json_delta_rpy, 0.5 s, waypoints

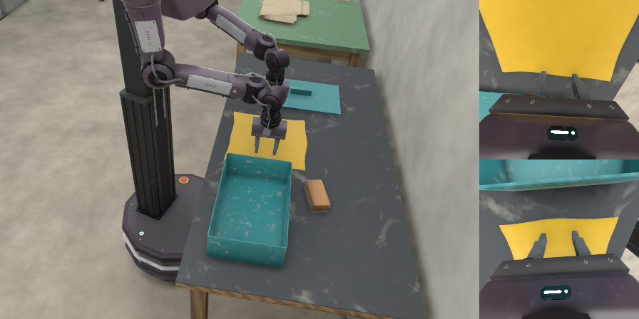R 390 -40 53, 0 0 -100, -95 -30 0, 50. L 319 188 54, 0 0 -100, -95 -31 0, 50. Base. Camera 670 -1032 964, -26 68 -69, 91 41 7

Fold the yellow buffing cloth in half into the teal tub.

{"right": {"position": {"x": 2.9, "y": 3.8, "z": -38.7}}, "left": {"position": {"x": 2.2, "y": 2.4, "z": -39.1}, "rotation": {"roll": -0.4, "pitch": -0.5, "yaw": -0.1}}, "base": {"forward": 0.0, "left": -0.2, "turn_left": 0.0}}
